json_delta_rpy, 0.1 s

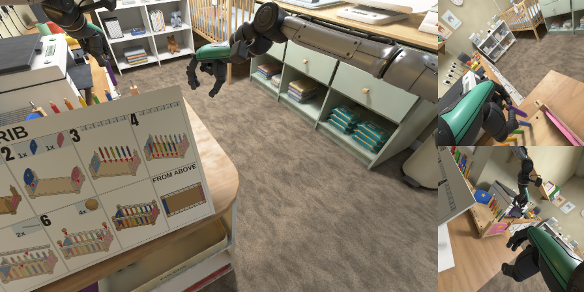R 626 158 194, 8 29 -96, 27 92 30, 34, tips 15 22 124, 24 71 125, 6 71 125, -10 40 66, -21 39 60. L 700 478 207, 2 1 -100, -92 -40 -2, 2, tips 18 -34 106, 19 -58 108, 7 -44 63, -10 -43 56, -22 -42 51. Base. Head 11 34. Camera 170 17 457, 69 16 -71, 19 -98 -4

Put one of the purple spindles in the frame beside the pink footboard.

{"left": {"position": {"x": 0.4, "y": -0.4, "z": -18.6}, "grip": 0.00}}
